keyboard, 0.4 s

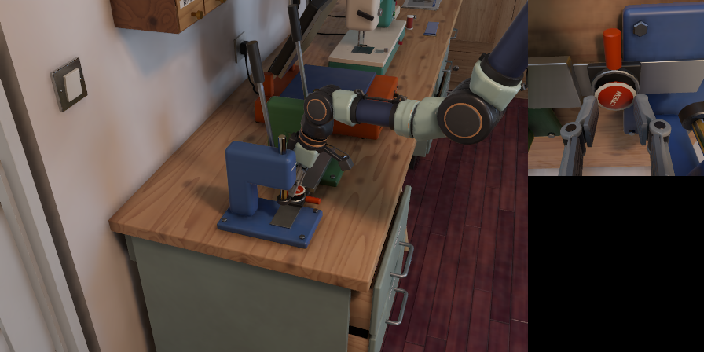R 42 761 1094, -29 95 12, -37 0 -93, 37. Base. Camera 830, -2 56 83, 100 4 0

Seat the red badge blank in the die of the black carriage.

> a4 f12 w2 z10
